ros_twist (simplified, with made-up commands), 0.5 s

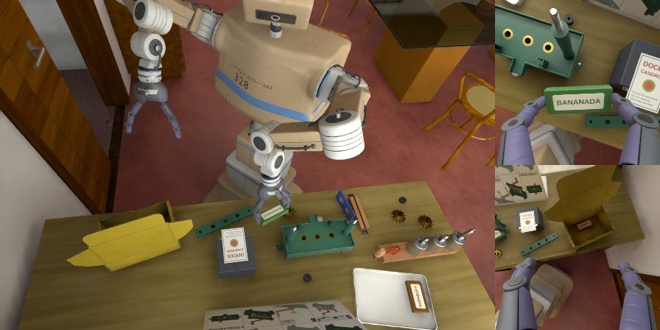R 459 -124 360, 41 23 -88, 50 -87 0, 126, tips 0 -74 146, 0 74 147. L 361 264 132, 12 27 -96, 90 -44 -1, 97, tips 0 59 146, 0 -55 147. Base. Camera 794 410 1047, -48 -29 -82, -58 82 5

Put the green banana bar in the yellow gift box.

right_twist: {linear: {x: 0.000, y: -0.001, z: 0.000}, angular: {x: 0.00, y: 0.00, z: 0.00}}
right_gripper: {position: 0.126}
right_thumb: {thumb_x: 0.000, thumb_y: 0.000, thumb_z: 0.000}
right_index: {index_x: 0.000, index_y: 0.000, index_z: 0.000}
left_twist: {linear: {x: 0.000, y: -0.001, z: 0.000}, angular: {x: 0.00, y: 0.00, z: 0.00}}
left_gripper: {position: 0.082}
left_thumb: {thumb_x: 0.000, thumb_y: 0.000, thumb_z: 0.000}
left_index: {index_x: 0.000, index_y: 0.000, index_z: 0.000}
cmd_vel: {linear: {x: 0.154, y: -0.151}, angular: {z: -0.481}}
